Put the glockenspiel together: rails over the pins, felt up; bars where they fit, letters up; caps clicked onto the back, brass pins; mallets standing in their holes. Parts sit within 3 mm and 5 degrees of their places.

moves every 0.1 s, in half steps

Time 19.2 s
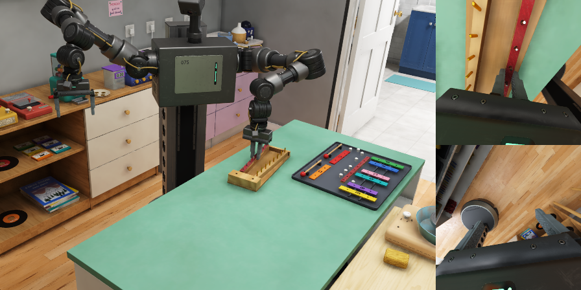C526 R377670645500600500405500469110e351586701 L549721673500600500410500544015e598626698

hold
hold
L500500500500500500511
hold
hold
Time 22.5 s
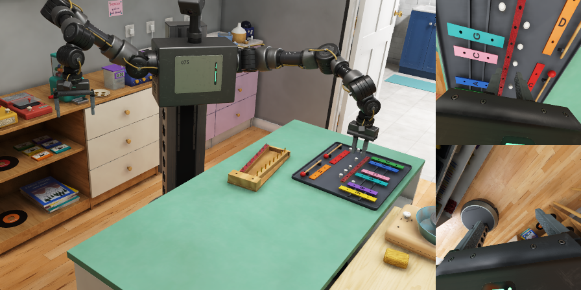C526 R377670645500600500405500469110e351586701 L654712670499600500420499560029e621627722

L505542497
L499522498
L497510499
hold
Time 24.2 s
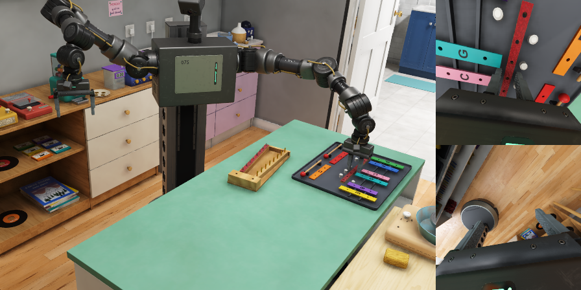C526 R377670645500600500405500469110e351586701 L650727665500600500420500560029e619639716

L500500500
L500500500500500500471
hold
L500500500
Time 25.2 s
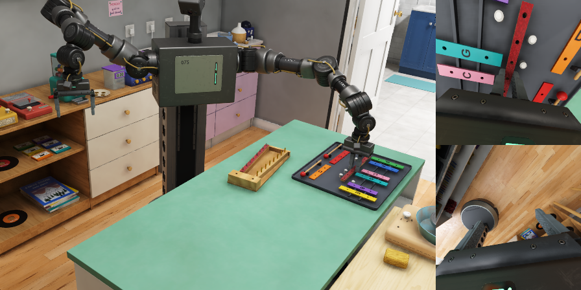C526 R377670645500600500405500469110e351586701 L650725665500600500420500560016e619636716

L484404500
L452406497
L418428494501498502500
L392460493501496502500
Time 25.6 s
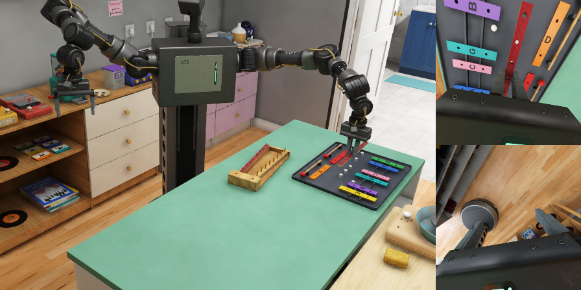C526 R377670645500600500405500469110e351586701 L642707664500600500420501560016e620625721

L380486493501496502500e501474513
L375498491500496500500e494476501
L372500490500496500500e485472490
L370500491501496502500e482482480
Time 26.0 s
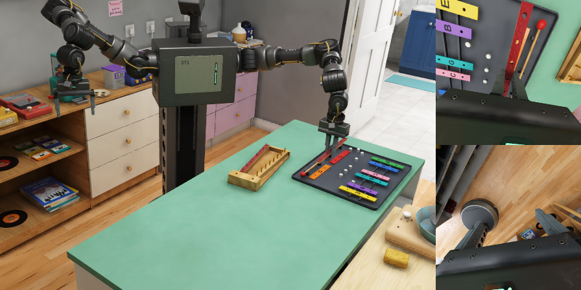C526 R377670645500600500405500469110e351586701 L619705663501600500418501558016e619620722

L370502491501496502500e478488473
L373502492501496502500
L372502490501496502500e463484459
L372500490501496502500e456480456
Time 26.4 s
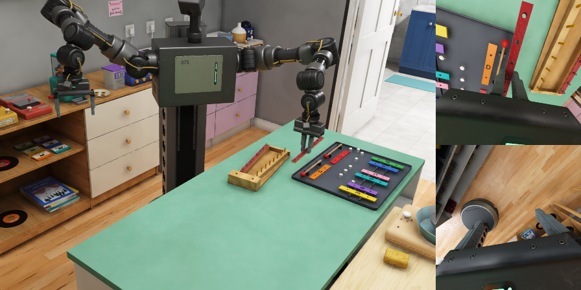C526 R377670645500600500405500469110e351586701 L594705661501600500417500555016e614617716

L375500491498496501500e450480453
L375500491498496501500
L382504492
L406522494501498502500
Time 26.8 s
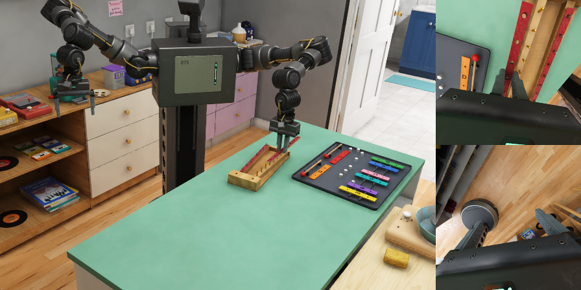C526 R376670645500600500405500469110e351587701 L570705659501600500415501553016e604615706

L435540496
L467546498
L488536500
L500520500
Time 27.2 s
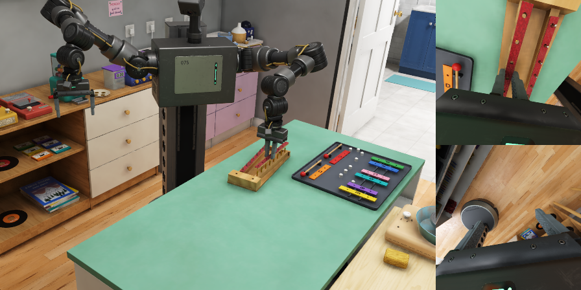C526 R377670645500600500405500469110e351587701 L562713659500600500415500553016e600620700

L501508502
L500502500
hold
hold
hold
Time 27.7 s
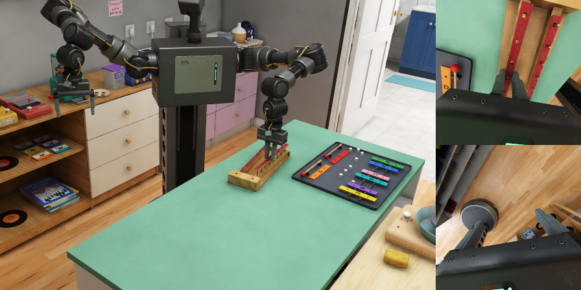C526 R377670645500600500405500469110e351587701 L562714659500600500415500553016e600621700

L499502498
L498504497
L498506497502500499500
L499508498
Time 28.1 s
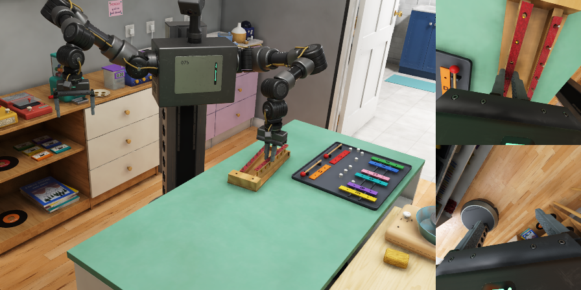C526 R377670645500600500405500469110e351587701 L561715658500600501415500553016e599621700

L500510500
L501510502
L501510502
L500512500
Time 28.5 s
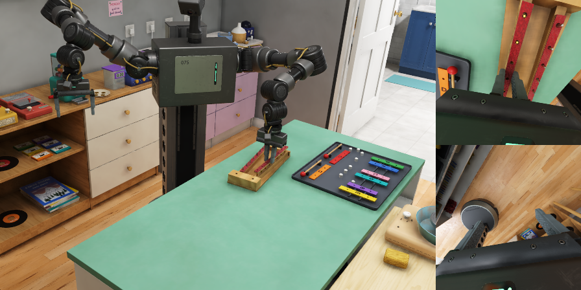C526 R377670645500600500405500469110e351587701 L561717658500600501415500553016e599622699

hold
hold
hold
L500510500
L500518500
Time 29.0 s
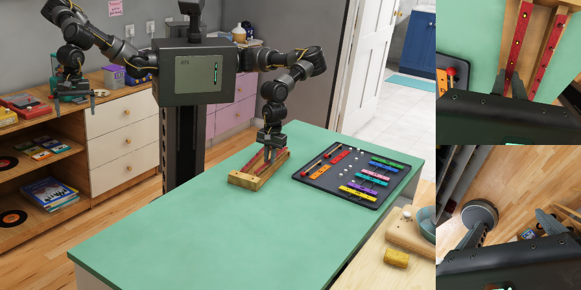C526 R377670645500600500405500469110e351587701 L561718658500600501415500553016e599623699

L500520500
L500514500
hold
hold
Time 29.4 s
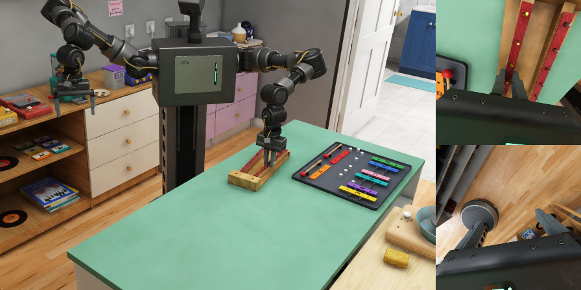C526 R377670645500600500405500469110e351587701 L561721658500600501415500553016e599625698

hold
L500502500500500500511
hold
hold
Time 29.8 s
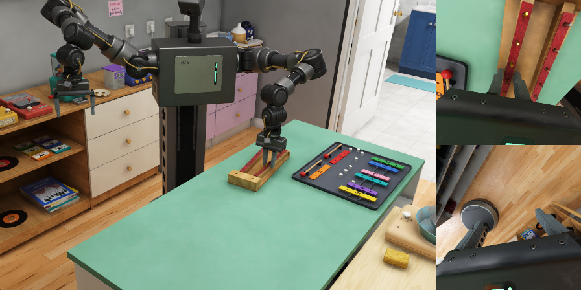C526 R377670645500600500405500469110e351587701 L561721658500600500415500553024e599626698

hold
hold
hold
L501480502
L504456502500500500510
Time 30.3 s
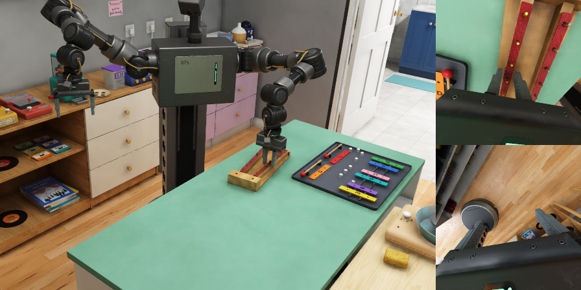C526 R377670645500600500405500469110e351587701 L561719658500600500415500553027e599625698

L518428508
L540418518500502500500
L572434533e547452561
L598466545500504500500e563472574
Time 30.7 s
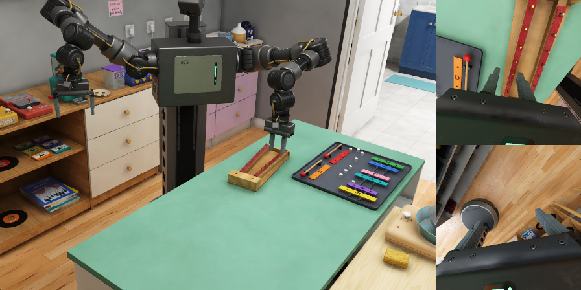C526 R376671645500600500405500469110e351587701 L571706663501600500416500554037e604616706

L612488551500504500500e569490580
L616496553500506500500
L613500553500506500500
L613500553500506500500
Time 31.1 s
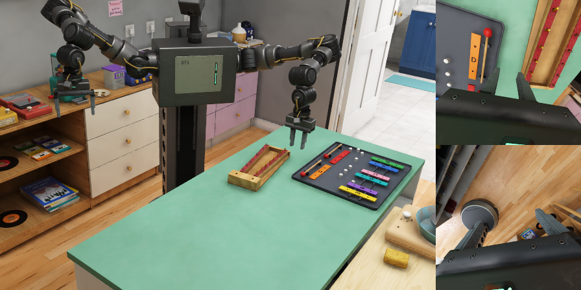C526 R377670645500600500405500469110e351587701 L590705671500600500418500557037e618616722

L615500552502504499500
L615500552502506499500
L613500553e537508576
L613500553500506500500e532506576
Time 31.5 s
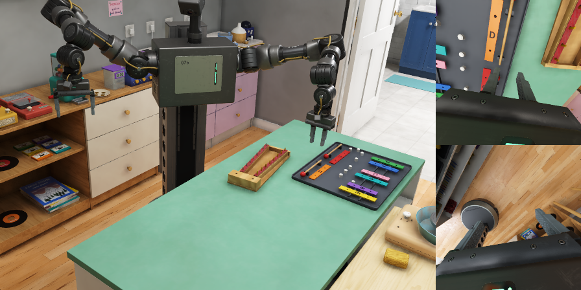C526 R377670645500600500405500469110e351587701 L615705683500600500420500560037e627618738

L613500553
L613502553500506500500
L609512550
L599524544499504498500
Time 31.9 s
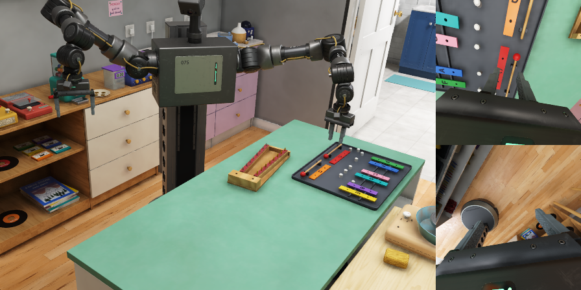C526 R377670645500600500405500469110e351587701 L636707693499600500422499562037e632621750

L569546532
L538562518
L512558505
L503542501
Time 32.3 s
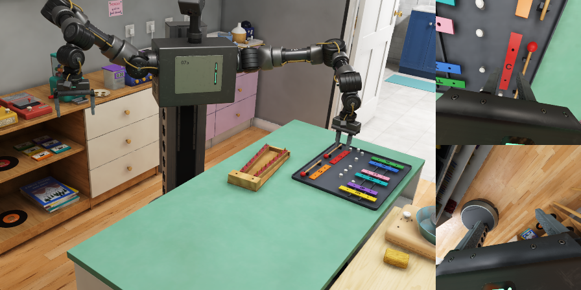C526 R377670645500600500405500469110e351587701 L644717696500600500422500563037e634627753

L499520498
L498510501500500500500
L500502500e502510499
hold
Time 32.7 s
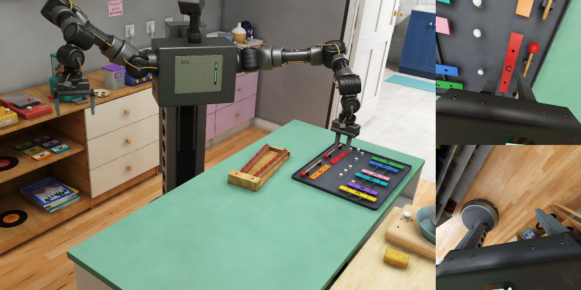C526 R377670645500600500405500469110e351587701 L643719696500600500422500563037e634629752

hold
hold
hold
L498510501
L499522503
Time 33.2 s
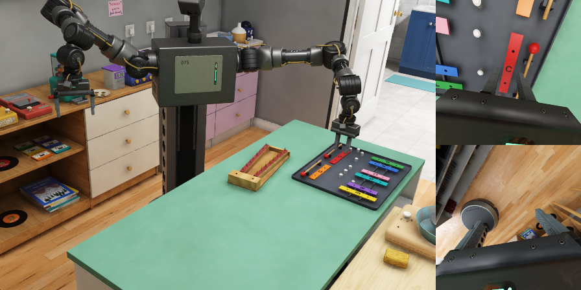C526 R376670645500600500405500469110e351587701 L643720696500600500422500563037e634629752

L502534503
L501536502
L501530502
L500520500
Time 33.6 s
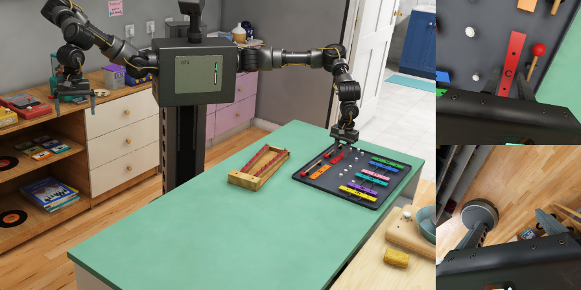C526 R377670645500600500405500469110e351587701 L644726696500600500422500563037e634632752

L500510500e502516499
L500506500
hold
hold
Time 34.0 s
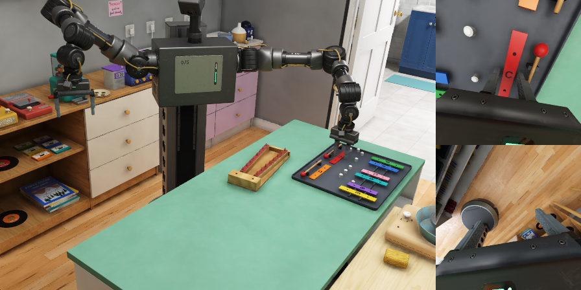C526 R377670645500600500405500469110e351587701 L644728696500600500422500563037e635635752

hold
L497500499500500500464
hold
L500500500
hold
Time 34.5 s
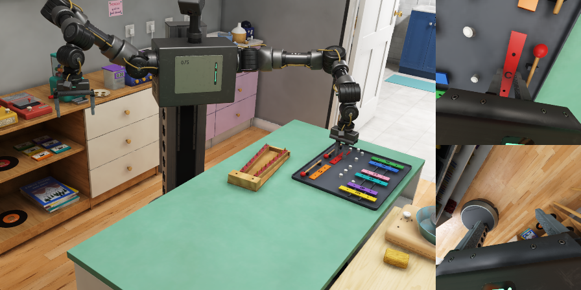C526 R377670645500600500405500469110e351587701 L644728696500600500422500563025e635635752

hold
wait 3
L500480500
L498456501500498500500
L493420500500488500500
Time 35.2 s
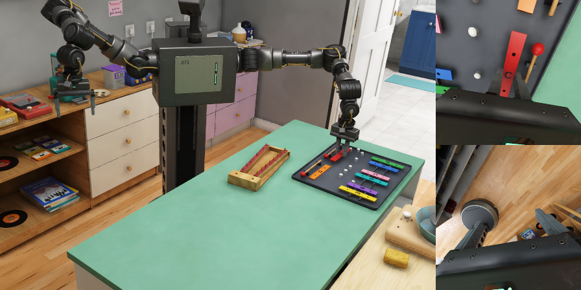C526 R377670645500600500405500469110e351587701 L644722696500600500422500562025e635633753

L481398499500474500500
L444404500500446500500e494452513
L405428499502418499500e492458502
L375462500503402501500e493474492
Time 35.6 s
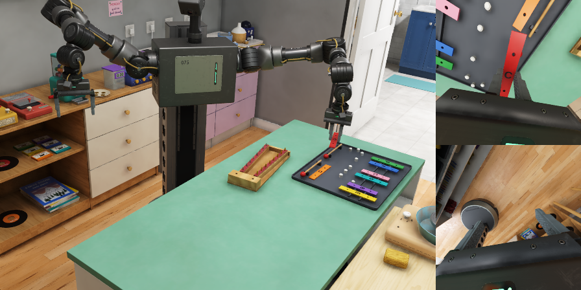C526 R377670645500600500405500469110e351587701 L631706696501600500404501526025e634625755

L366484499501400502500e493484479
L366500499501402502500e487476466
L367502500501404502500e480468454
L364500500501402502500
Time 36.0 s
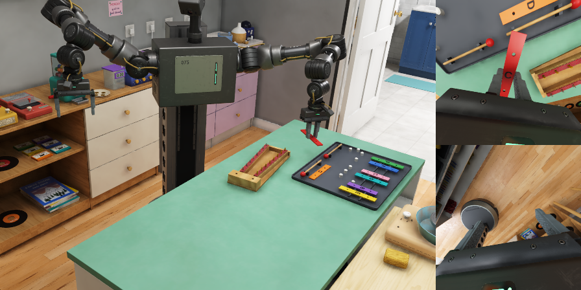C526 R377670645500600500405500469110e351586701 L606705696501600500407501463025e632621749

L362500501499402503500
L361502499499406503500
L367504500501416502500e455476410
L387516500501440502500
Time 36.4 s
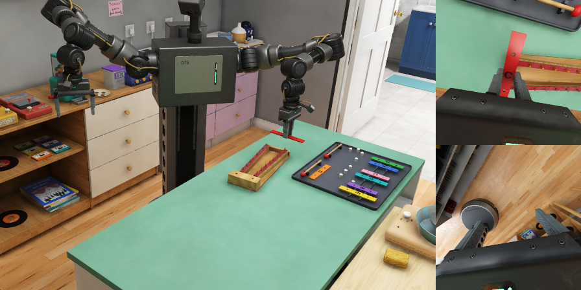C526 R377670645500600500405500469110e351587701 L581705696501600500444500417025e625616735

L419536500501468502500
L453546499
L481542499
L496526500
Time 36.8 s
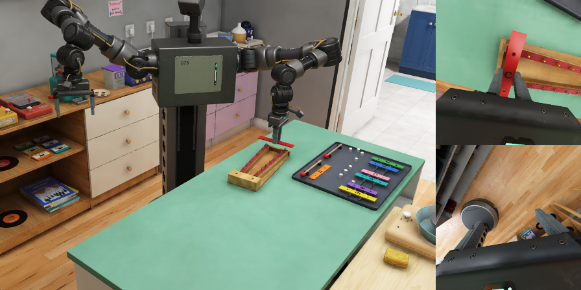C526 R377670645500600500405500469110e351587701 L572713696500600501451500413025e620619724

L499514503
L500504500
hold
hold
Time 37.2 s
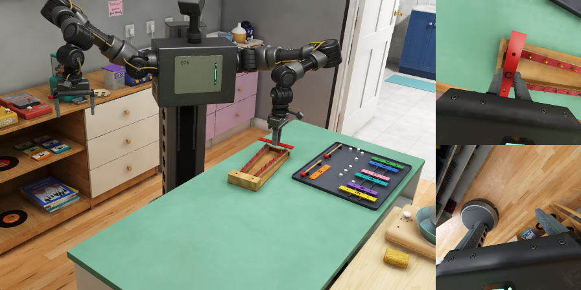C526 R376670645500600500405500469110e351587701 L572714696500600500451500413025e620621723

hold
L500502500
L500504500
L500506500
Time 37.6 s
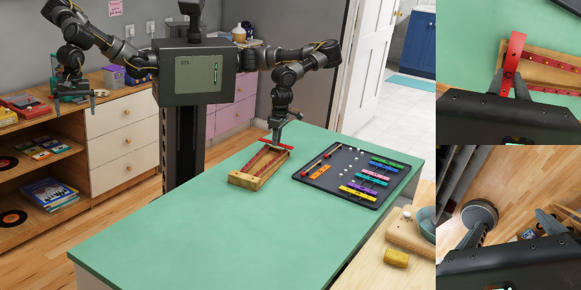C526 R377670645500600500405500469110e351587701 L572715696500600500451500413025e620621723

L500508500
L500510500
L500512500
L500512500
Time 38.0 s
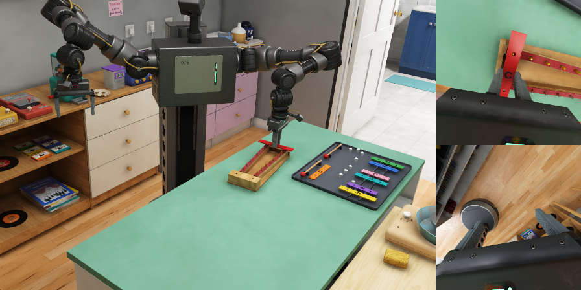C526 R377670645500600500405500469110e351587701 L572717696500600500451500413025e620622723

L500514500
L500512500
L500512500
hold
